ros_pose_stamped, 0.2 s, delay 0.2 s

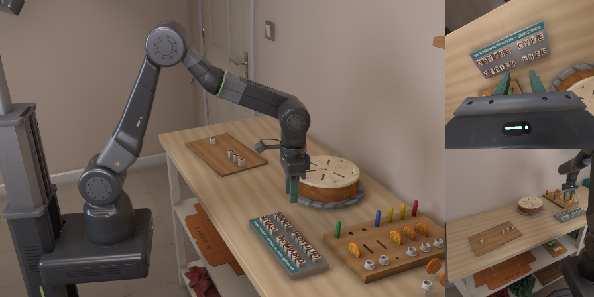R 582 -100 151, 0 0 -100, 0 100 0, 40. Base. Camera 340 -1179 802, 5 91 -42, 100 -7 -4
pose: {position: {x: 0.5824, y: -0.0995, z: 0.1506}, orientation: {x: 0.001, y: -1.000, z: -0.002, w: 0.002}}
gripper: {position: 0.0401}
base: {forward: 0.0000, left: 0.0000, turn_left: 0.000}

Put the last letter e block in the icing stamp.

pose: {position: {x: 0.6049, y: -0.1236, z: 0.1659}, orientation: {x: 0.142, y: -0.990, z: 0.000, w: 0.002}}
